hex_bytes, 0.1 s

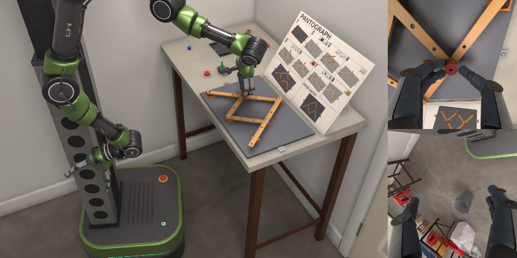R -429 1151 961, -52 85 -14, 85 52 -1, 126, tips 0 -75 146, 12 74 147, -12 74 147. L 158 1015 1290, 0 100 0, -28 0 96, 25, tips 0 21 145, 12 -23 146, -12 -19 145. Base. Camera 1869, -3 69 73, 100 4 0

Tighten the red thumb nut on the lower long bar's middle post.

8008008008008008000008008008008008008008008008008038028038057FD622CF88007F38078008167FF8007E580E800800800
